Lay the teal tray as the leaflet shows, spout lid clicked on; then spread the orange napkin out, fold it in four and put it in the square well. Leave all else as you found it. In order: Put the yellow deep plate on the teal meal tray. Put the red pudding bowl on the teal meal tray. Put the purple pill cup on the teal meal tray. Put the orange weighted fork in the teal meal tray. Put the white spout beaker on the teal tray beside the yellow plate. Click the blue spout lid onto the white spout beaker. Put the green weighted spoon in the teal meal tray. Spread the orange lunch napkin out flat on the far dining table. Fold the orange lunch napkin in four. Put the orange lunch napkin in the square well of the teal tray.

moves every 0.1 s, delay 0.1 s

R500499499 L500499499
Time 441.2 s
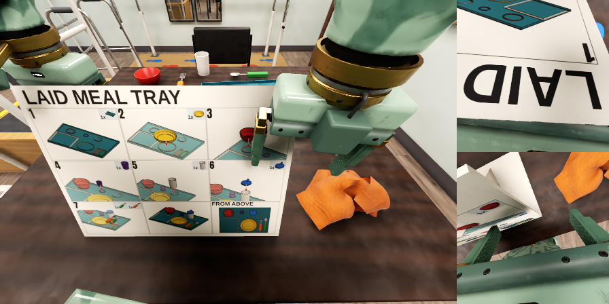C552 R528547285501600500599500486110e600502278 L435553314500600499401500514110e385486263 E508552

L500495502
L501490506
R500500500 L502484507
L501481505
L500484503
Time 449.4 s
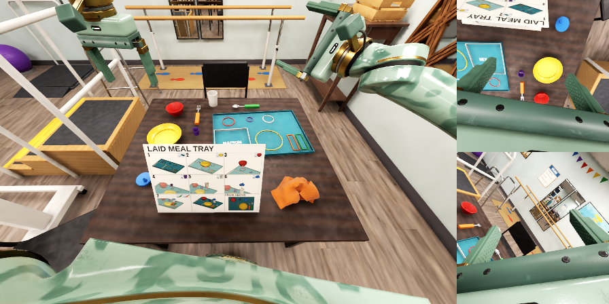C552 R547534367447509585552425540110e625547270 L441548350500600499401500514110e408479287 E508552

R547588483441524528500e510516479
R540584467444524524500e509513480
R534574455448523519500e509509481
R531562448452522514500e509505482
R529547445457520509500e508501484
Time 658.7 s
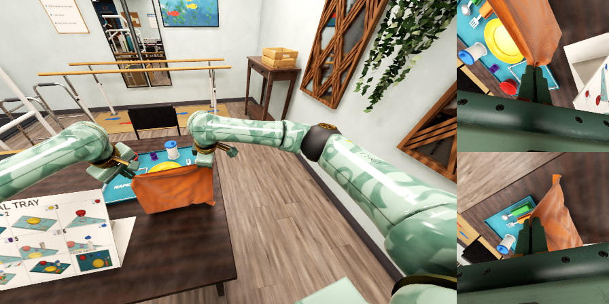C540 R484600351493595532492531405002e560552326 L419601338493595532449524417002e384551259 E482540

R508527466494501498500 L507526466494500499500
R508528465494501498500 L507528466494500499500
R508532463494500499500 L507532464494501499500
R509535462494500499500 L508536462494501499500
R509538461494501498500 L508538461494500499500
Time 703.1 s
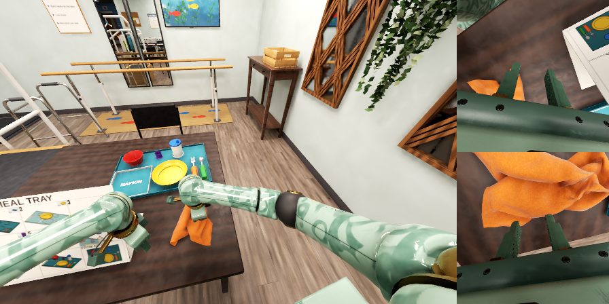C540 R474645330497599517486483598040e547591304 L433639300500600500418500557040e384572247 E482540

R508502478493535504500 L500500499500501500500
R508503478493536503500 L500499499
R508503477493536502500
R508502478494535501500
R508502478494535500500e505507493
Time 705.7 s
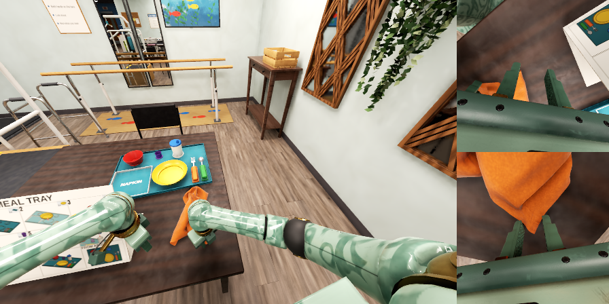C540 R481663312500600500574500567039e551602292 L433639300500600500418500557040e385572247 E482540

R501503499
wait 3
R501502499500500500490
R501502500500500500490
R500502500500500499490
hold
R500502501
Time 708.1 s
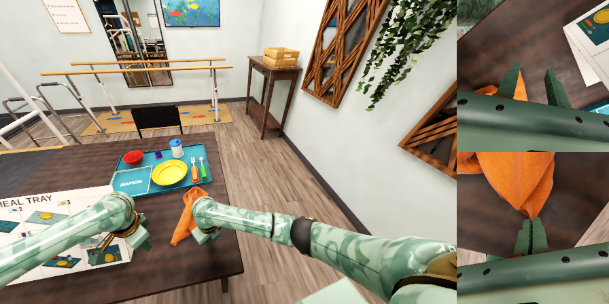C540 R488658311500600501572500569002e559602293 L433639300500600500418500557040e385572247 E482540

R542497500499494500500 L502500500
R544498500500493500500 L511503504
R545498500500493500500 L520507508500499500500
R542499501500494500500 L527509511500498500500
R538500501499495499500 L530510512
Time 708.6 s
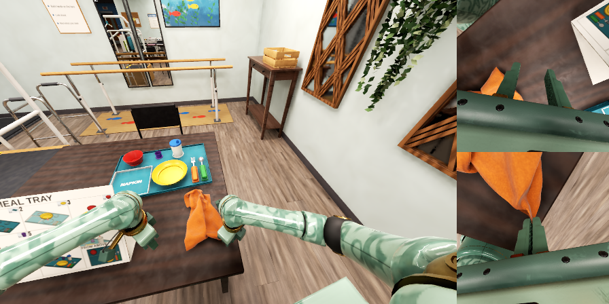C540 R510657312499600500564500577002e581599292 L440641303500600500417500556040e389575252 E482540

R531499501 L531510513500498500500
R527499501500499500500 L531511513501498500500
R525500502 L529510511501498500500
R525500502 L525508509
R524499502 L515504506500499500500
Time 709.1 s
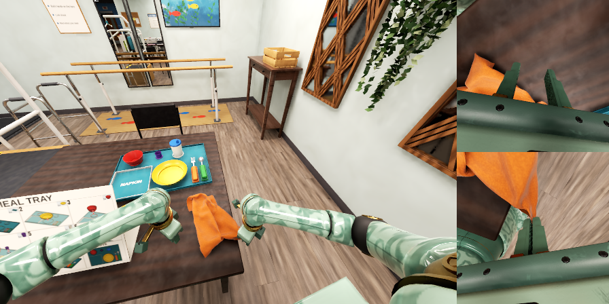C540 R525657312500600500562500579002e594595290 L455647309500600500416500554040e401580261 E482540

R524499502 L506501502
R523500502
R522500502
R514500501
hold
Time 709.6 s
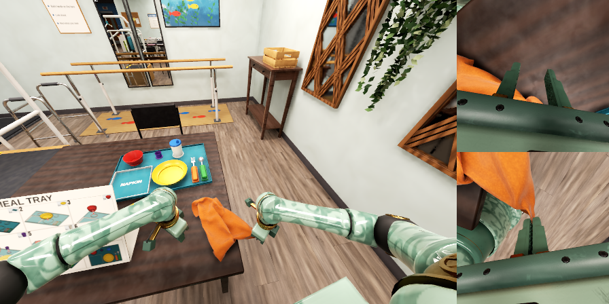C540 R535657313500600500562500579002e602591288 L456647309500600500415500553040e403580262 E482540

hold
hold
hold
R500499500499500501500 L511500497500495500500
R500499500499500503500 L524501495500489500500
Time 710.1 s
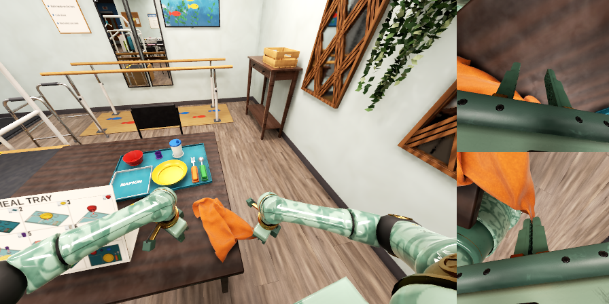C540 R536657313499600500562501578002e603590287 L458647309500600500414500551040e404580262 E482540

R501500500499500505500 L537501492500485500500
R501501499499500506500 L543501490500482500500
R500500500499500507500 L547501489500480500500
R499499500499500507500 L547502489500479500500
R500499500499500507500 L547502489500480500500
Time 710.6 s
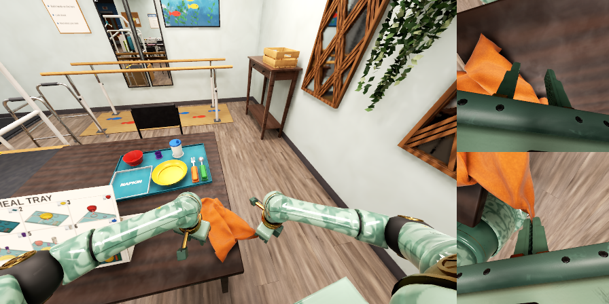C540 R536657313489599498562509578002e607588285 L479648304500600500402500521040e417584268 E482540

R501499500499500507500 L545501489500480500500
R500500499499499506500 L539501491500483499500
R500500500499500505500 L531501493501487499500e524507501
R500499500500500503500 L517500496501492500500
R500499500 L506499498500497500500
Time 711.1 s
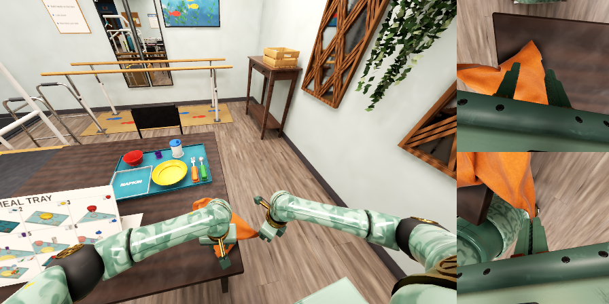C540 R536657313479598496560516578002e610586284 L497649300500600500400500494040e431587271 E482540

hold
hold
hold
L500500499
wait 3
L500510496500499500500
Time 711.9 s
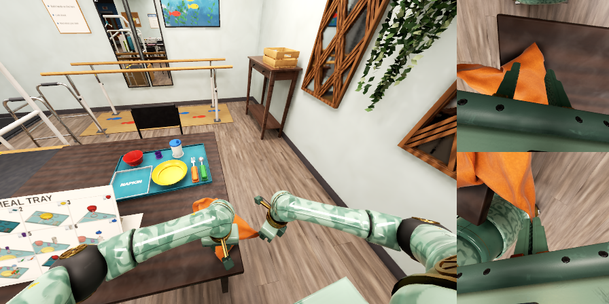C540 R536657314479598497560515579002e610586284 L497649300500600500400500494040e431587271 E482540

L501520493
L501525491500498500500
L502525492
L502522494
L501518498
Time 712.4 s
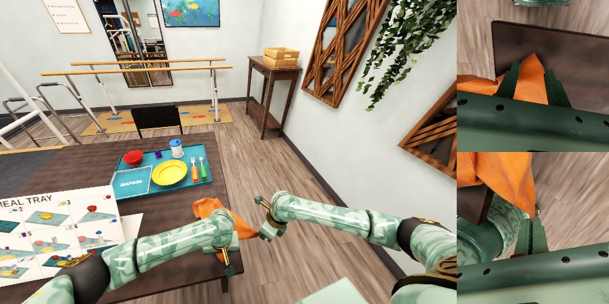C540 R536657314479598497560515579002e610586284 L498659297500600500400500492040e433592266 E482540

L500516499
L499515500
L499509499
L499505499
hold
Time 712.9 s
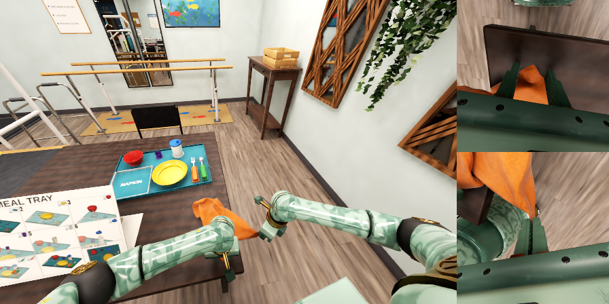C540 R536657314479598497560515579002e610586284 L498665297500600500400500492040e435594265 E482540

hold
R500500500 L499504499
L499503499500500500490
L499502499499499500490
L499502500499499500490
L500502500499500500490
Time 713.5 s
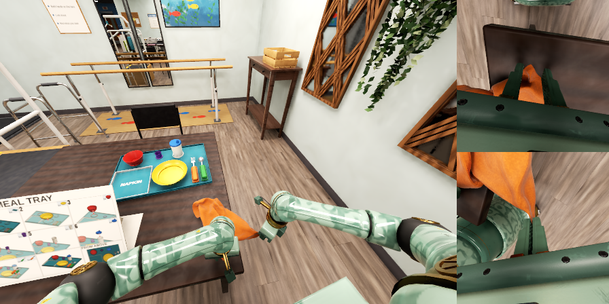C540 R536657314479598497560515579002e610586284 L498665297500600500400500491021e435594265 E482540

L500502501500500500490
L499503501500500500490
L499502501500500500494
L499502501500500500495
L499502500500500500495
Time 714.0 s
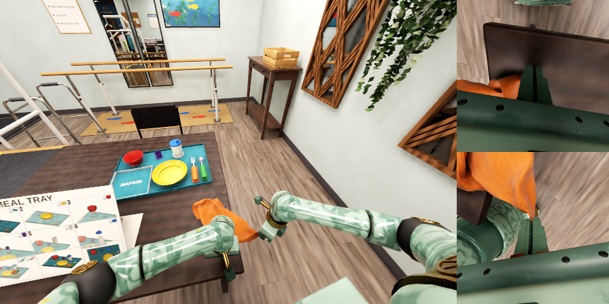C540 R536657314479598497560515579002e610586284 L498665297500600501400500491003e435594265 E482540

hold
hold
L499502499499500500500
hold
hold
R501490502502499499500 L495490501501504501500
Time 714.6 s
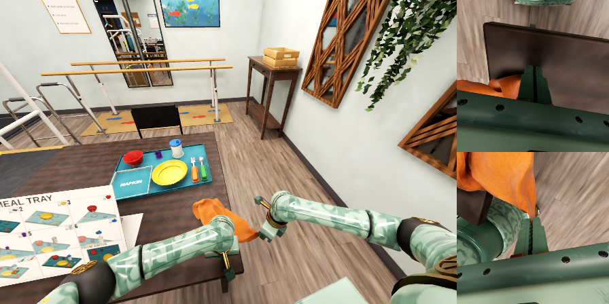C540 R536657314479598497560515579002e610586284 L498665297500600500400500491002e435594265 E482540

R502479505505497497500 L490476502503508503500
R502468507507496496500 L486462504505511504500
R502463508508496495500 L484455505505513504500
R503461510509495495500 L483451506506514504500
R503461511509495494500 L483451506506514505500
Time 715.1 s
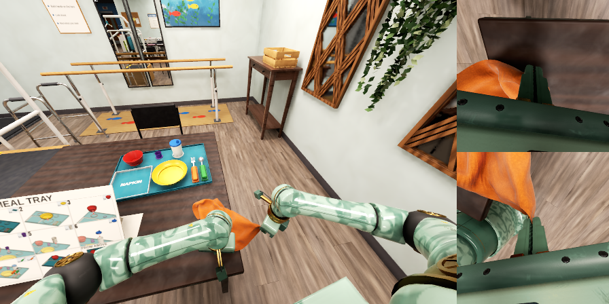C540 R537645316485599505557505582002e612582286 L493651299496600507400496506002e428588269 E482540

R501461512509495494500 L481452508507515505500
R498460514509495494500 L479453512507515504500
R494461516508496496500 L477455515506513504500
R491463518507497498500 L476458517505510504500
R488464521507498500500e487496517 L474460521505509505500
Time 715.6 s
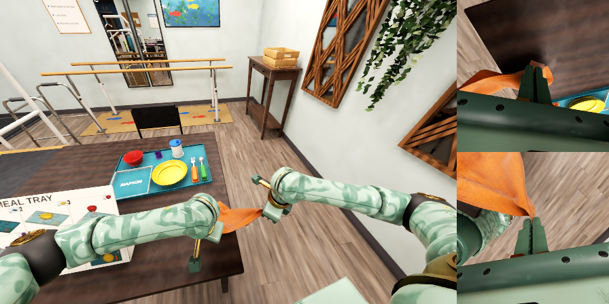C540 R536623324493598521549485586002e610575296 L481625305493597521406486531002e414571275 E482540

R486464523506498501500 L472462523505509505500
R484465524506498501500 L471464525505508505500
R483465525506498500500 L471465525505508504500
R483466525507498500500 L470465526505508504500
R484466526507498500500 L469466526505508504500e483486493
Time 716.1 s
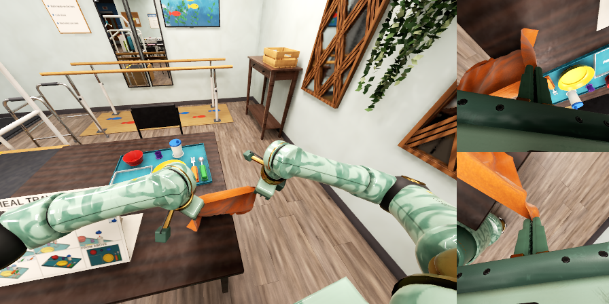C540 R528604336491595531545476586002e601571306 L467606317490594531413477544002e404559275 E482540

R483469528507499500500 L468468528506508505500
R483473529507499500500 L467473529506507505500
R483478529 L466478529504505504500
R484482529504502499500e475496514 L467483528502503503500
R484487529 L467487528502501503500
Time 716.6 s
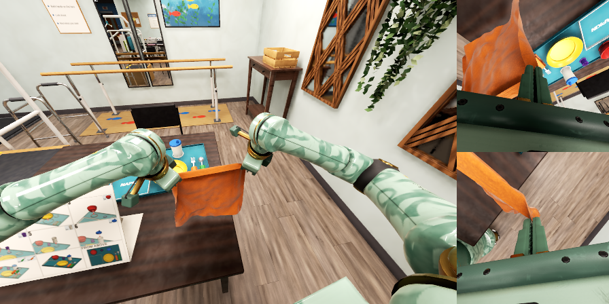C540 R518591347488591539543470585002e592567314 L455593331492591540421470553002e399556272 E482540

R484490529503503498500 L467490528
R484492529 L467492528501499504500
R483493530503503498500 L466493529501500504500
R483495530 L466494529
R484495530503503498500 L465494528501499503500
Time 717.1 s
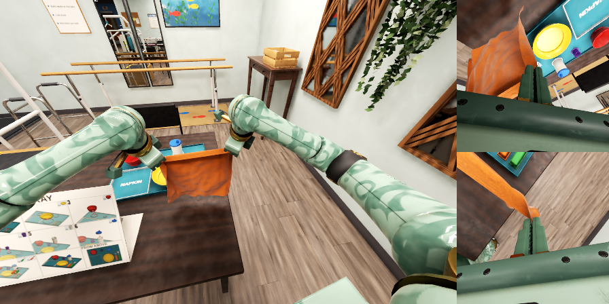C540 R505585362488590541544468584002e574565321 L441587347493590543424468556002e398554272 E482540

R484494530e470497505 L465494529502500504500
R484494530503503498500 L465494528
R484495530 L465494528501499504500
R485495530503503497500 L465494528501499503500
R487496528503503497500 L466495526501499503500
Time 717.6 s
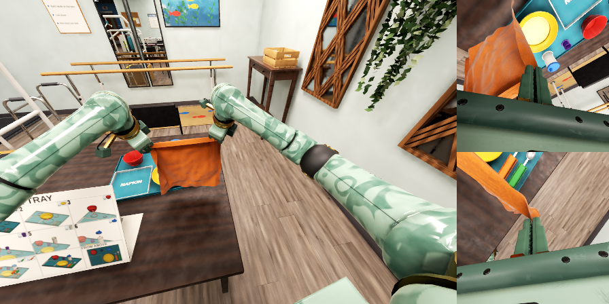C540 R492582376488589543545466583002e557562323 L428583363494589545426466558002e402552275 E482540

R490496524 L470496521501499503500
R498498516502503498500 L478498512501498504500
hold
hold
hold
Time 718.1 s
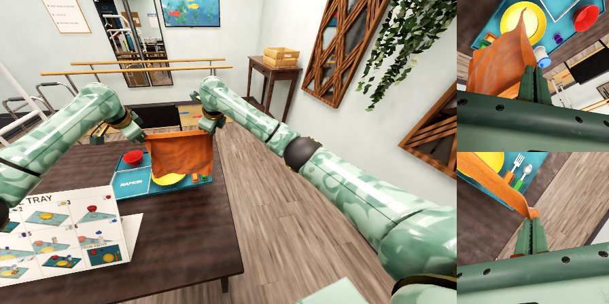C540 R486580383488589545546465582002e550559324 L421581371494588547427464558002e404550277 E482540

hold
hold
hold
hold
hold
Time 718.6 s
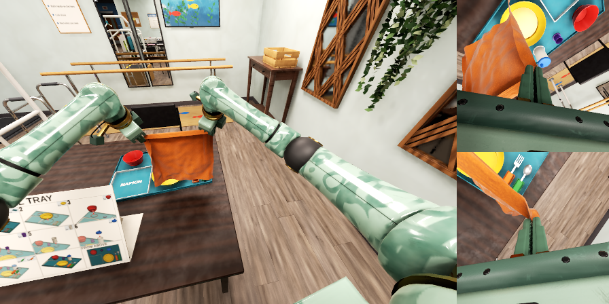C540 R486580383488588545546465581002e550559324 L421581371494588547427464558002e404550277 E482540

hold
hold
hold
hold
hold
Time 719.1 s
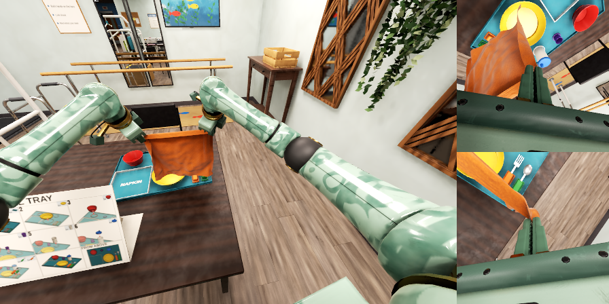C540 R486580383488588545546465581002e550559324 L421581371494588547427464558002e404550277 E482540

hold
hold
hold
hold
hold
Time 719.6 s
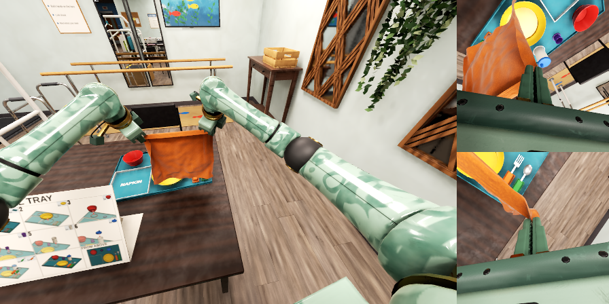C540 R486580383488588545546465581002e550559324 L421581371494588547427464558002e404550277 E482540

hold
hold
hold
hold
hold
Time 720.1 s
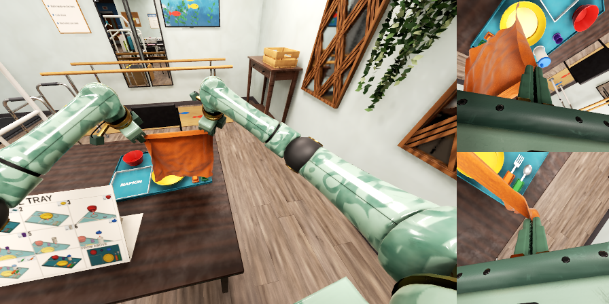C540 R486580383488588545546465581002e550559324 L421581371494588547427464558002e404550277 E482540

hold
hold
hold
hold
hold
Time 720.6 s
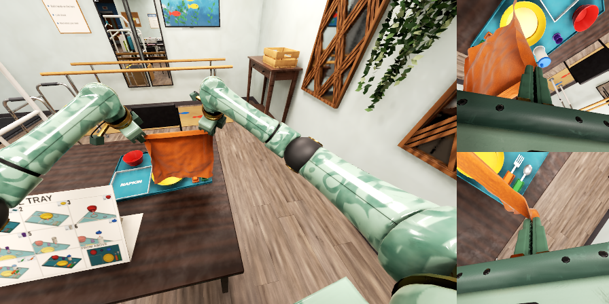C540 R486580383488588545546465581002e550559324 L421581371494588547427464558002e404550277 E482540

hold
hold
hold
hold
hold
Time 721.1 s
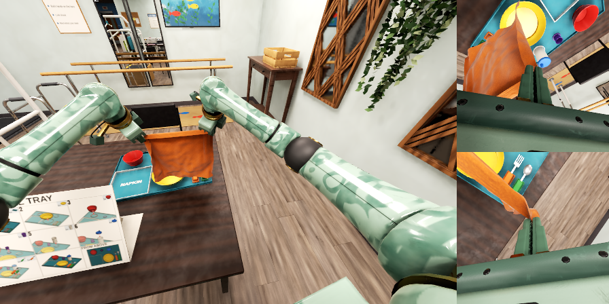C540 R486580383488588545546465581002e550559324 L421581371494588547427464558002e404550277 E482540

hold
hold
hold
hold
hold
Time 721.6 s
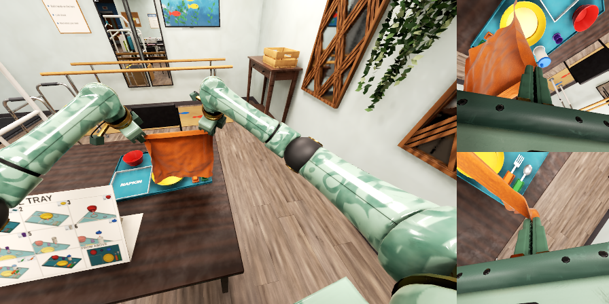C540 R486580383488588545546465581002e550559324 L421581371494588547427464558002e404550277 E482540

hold
hold
hold
hold
hold
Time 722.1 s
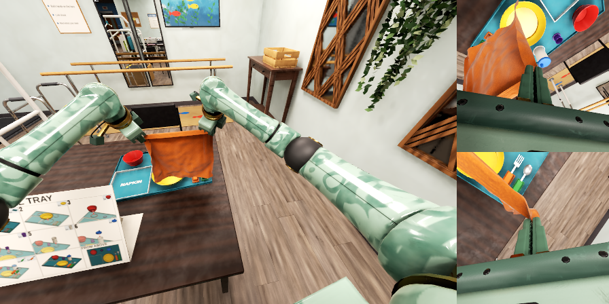C540 R486580383488588545546465581002e550559324 L421581371494588547427464558002e404550277 E482540

R512505491499503496500 L492505486497497502500
R514510479497503496500 L495510473495497502500
R516516471496502496500 L496516465494498502500
R516521470495502496500 L496521464494498502500
R516527471495502496500 L496527466493497502500
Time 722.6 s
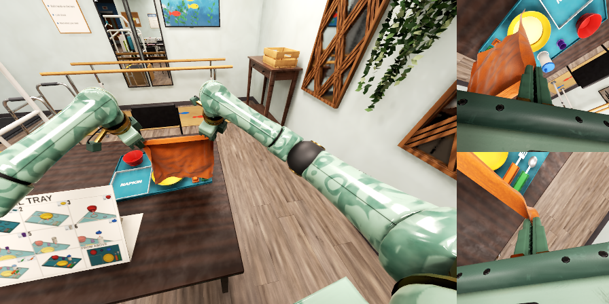C540 R488583373489591541546468583002e555564322 L423585361495590543427468560002e398554272 E482540

R515530473495503496500 L496530468493497502500
R515532473494503496500 L496531469493498502500
R515531474494502495500 L496531469493498502500
R514531473495502495500 L496531469493497502500
R515532473495502496500 L497531469493497502500
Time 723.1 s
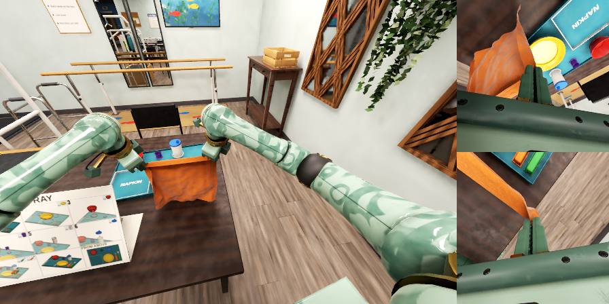C540 R491598357491594531545476586002e562572319 L426599345497594533426476563002e392561264 E482540

R514532473495502496500 L497531469493498502500
R514532472495502496500e511517490 L497532468494498502500
R515535469495502496500e512519488 L497535465494498503500
R515538466495501496500e513520486 L498538462494498503500
R516539465495501495500e513519485 L499538461494498502500
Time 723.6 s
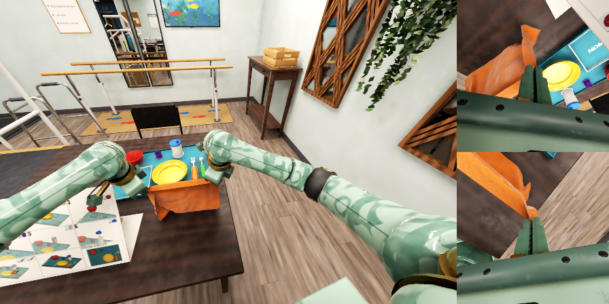C540 R494613341492597522545483588002e567581313 L429615329499597524426483565002e388568256 E482540

R516539465495502495500e512519484 L499539461493498502500
R515539464495502496500 L499539461493498502500
R515540463495501496500 L499540460494499503500
R515539463495501496500 L499539460494499503500
R515539464495501496500 L500538461494499502500
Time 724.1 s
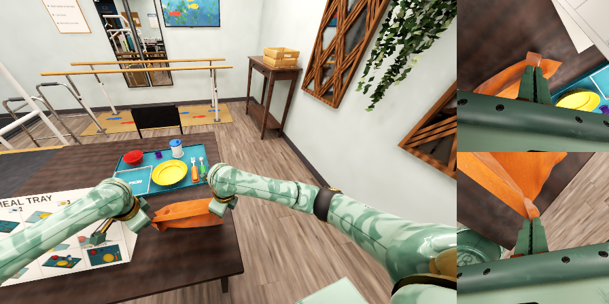C540 R498632322494599513545491589002e572591304 L433634310500599515425490566002e386576245 E482540

R515540463495501496500 L500539461494498502500
R515540463495501496500 L500539461494499502500
R515539462496501496500 L500539460494499502500
R515538464496501496500 L500538461494499502500
R514534468496500496500 L500534465494499503500
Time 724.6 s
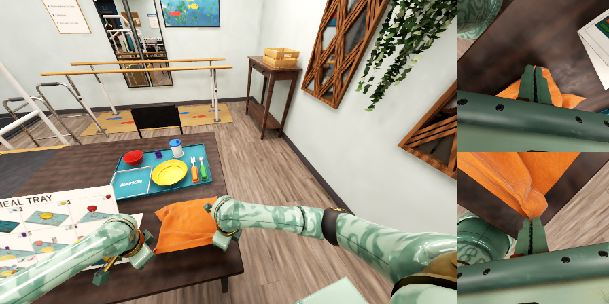C540 R501651303496600504545498589002e576600293 L437653290502600505425498566002e387583236 E482540

R513528474496500496500 L498527472495499503500
R511517485 L496516483
L494508492
hold
L493502498
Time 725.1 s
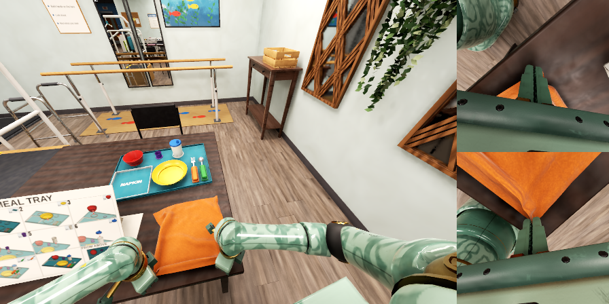C540 R503659294497600499545502589002e577602289 L439661281503600501425502566002e388586233 E482540

R507501502 L492500499
R506493509502499497500 L491491506501502503500
R504482518504497498500 L489481515502504504500
R503472527505495498500 L487470524503506504500
R501466532505494498500e497487519 L486464529504507505500
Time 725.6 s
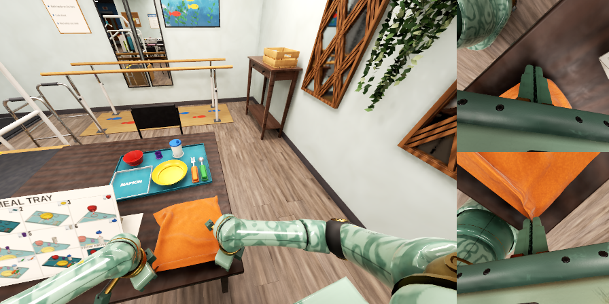C540 R502654298497600502542499591002e576599293 L438656286502600503428500569002e386583235 E482540

R501463535506493498500e495485521 L486462531505508505500
R501462535506493497500 L486461531505508505500
R501462535506493497500 L486461531505508505500
R500461535506493497500 L485460532505508505500
R500462535506493497500 L485461531504508506500
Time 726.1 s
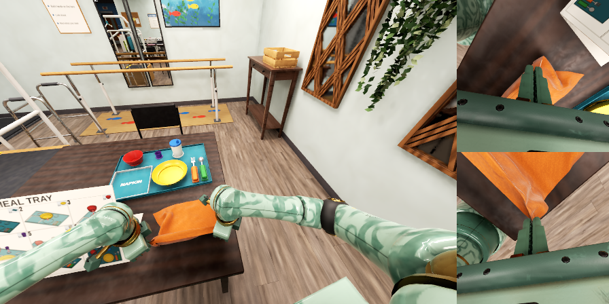C540 R499634315495599511529491595002e573590305 L434635302501599513440490579002e384574244 E482540

R500462535506493498500 L486461531504508506500
R501463535506493498500 L486461532505508506500
R501462536506494497500e493477518 L486461532505508506500
R500463537507494497500e491478516 L485462534505507506500
R499465538507494497500e491479514 L485464535505507506500
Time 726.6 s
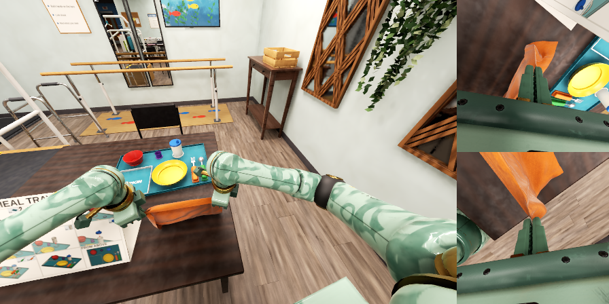C540 R496613332493598520517481597002e569579315 L431615319499598521454480587002e385565253 E482540

R500469538507493496500 L485468534505508507500
R500473537507492496500 L486472533505509507500
R500476537507492496500 L486475533505509507500
R500477538507493496500 L485476534505508507500
R500479539507493496500e487491505 L485477535505508508500
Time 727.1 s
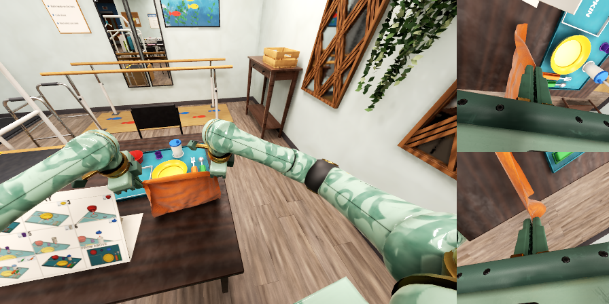C540 R493599348492595529503471596002e565572319 L428601335497595530469471591002e388560260 E482540

R500480539507493496500 L486478535505509508500
R500480540507493496500 L486479536505509508500
R499479540508493495500 L485479536505508508500
R499480539508493495500 L485479535505508508500
R500480539508493495500 L486479534505508508500
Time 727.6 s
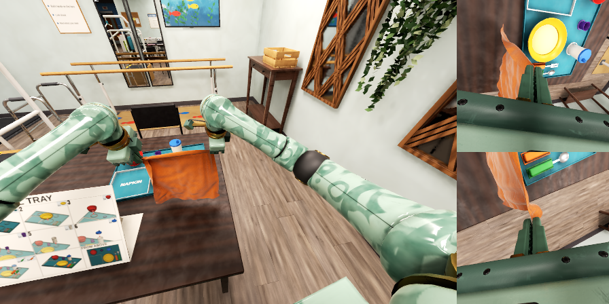C540 R490588367490592537488462592002e557567321 L424589354495592539488461591002e395555270 E482540

R501481537507494496500 L486481532505507508500
R502484531506495496500 L487484527504505508500
R504491520 L489491515503503506500
R506498509503500497500
L492501499
